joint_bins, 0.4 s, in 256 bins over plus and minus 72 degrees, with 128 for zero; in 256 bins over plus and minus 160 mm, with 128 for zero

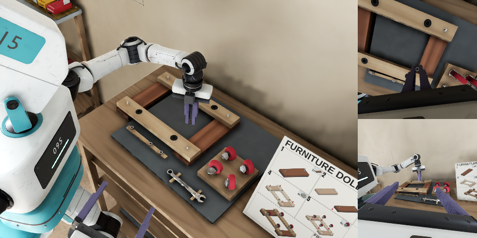R joints 10 57 -8 133 -55 47 -33, 353 -68 255, 15 99 -7, 94 -16 -29, 128. L joints 69 66 -54 102 -95 108 120, 436 377 116, 0 0 -100, 100 -6 0, 12. Torso joints 297. Base. Camera 585 -518 1076, -15 67 -73, 98 22 1

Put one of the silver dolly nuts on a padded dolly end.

128 128 128 128 128 128 128 255 139 118 119 96 121 126 135 17 128 128 128 128
